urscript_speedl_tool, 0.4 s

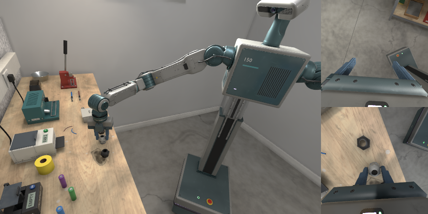R -230 609 612, 0 100 0, 100 0 9, 38. L 797 379 335, -15 97 -21, -66 6 75, 110. Camera 644, 6 53 84, 99 -12 0

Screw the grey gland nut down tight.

speedl(in_tool([0.001, 0.001, 0.011, 0.01, -0.01, 1.42]), a=5) # right
rq_move(199) # right
speedl(in_tool([-0.001, 0.000, 0.000, 0.00, 0.00, 0.00]), a=5) # left
rq_move(0) # left
